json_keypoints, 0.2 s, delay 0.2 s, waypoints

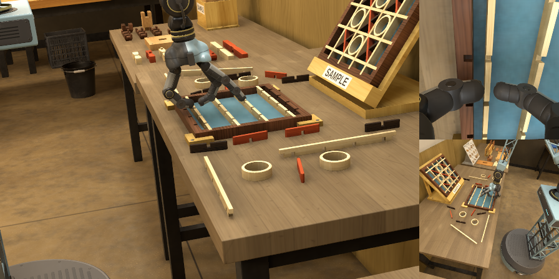R 539 -200 42, 9 -1 -100, 99 -8 9, 10, tips 0 -18 158, 30 115 165, 0 15 160, -30 114 165. Camera 141 -1736 508, 25 91 -34, 95 -30 -9
{"arm": {"points": [528.6, -198.9, 161.5, 524.0, -198.6, 40.6, 553.8, -201.0, 43.2], "thumb": [0.0, -17.9, 157.9], "index": [30.3, 115.0, 164.7], "middle": [0.0, 15.4, 160.1], "ring": [-30.3, 114.3, 164.8]}}

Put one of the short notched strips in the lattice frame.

{"arm": {"points": [533.6, -111.2, 190.9, 527.5, -110.8, 69.9, 560.5, -113.6, 72.8], "thumb": [0.0, -19.0, 157.9], "index": [30.3, 123.5, 157.9], "middle": [0.0, 16.5, 160.1], "ring": [-30.3, 124.4, 156.9]}}
